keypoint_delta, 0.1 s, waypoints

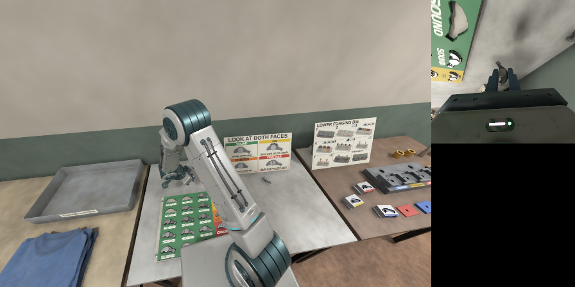R -138 717 493, 30 85 43, -69 -11 72, 20. Base. Camera 788, 0 68 73, 100 0 0

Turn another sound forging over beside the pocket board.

R491515495526476518531481511 B500500500
